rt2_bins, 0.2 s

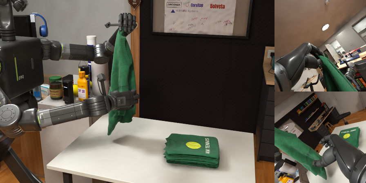R 573 -22 1109, -40 90 -17, 91 41 0, 71, tips 15 4 124, 21 88 125, 4 91 125, -12 89 122, -28 90 109. L 525 111 1351, 27 -84 -47, -15 45 -88, 0, tips 15 -46 122, 24 -58 126, 4 -55 125, -12 -50 122, -27 -51 109. Base. Camera 1019 -1165 1531, -30 90 -32, 95 32 0

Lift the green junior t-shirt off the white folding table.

0 131 133 130 128 129 142 88 128 129 128 128 126 128 128 125 128 128 126 128 128 126 128 128 128 128 128 128 128 255 128 128 128 128 128 128 128 128 128 128 128 128 128 128 128 128 128 128
